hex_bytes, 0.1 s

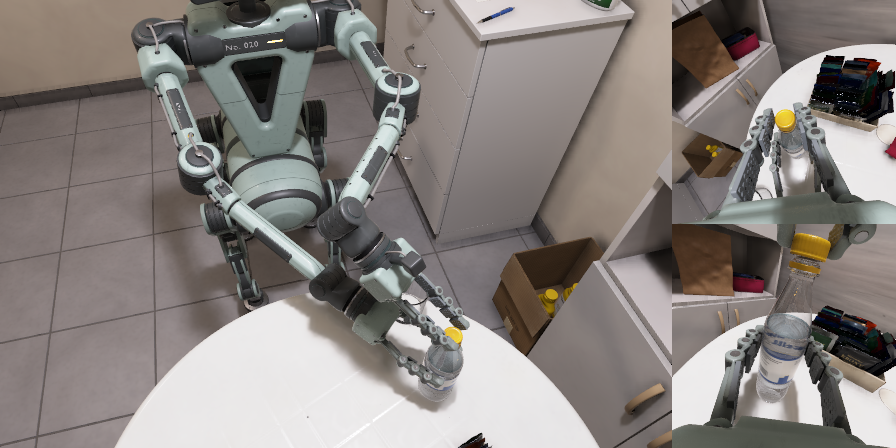R 177 827 352, 81 17 -56, -57 0 -82, 56. L 172 709 354, 69 57 -44, -54 0 -84, 30. Camera 1659, -1 78 62, 100 1 0

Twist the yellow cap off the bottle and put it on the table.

8007FF80080080080089F8127FF7F0800800800FFF
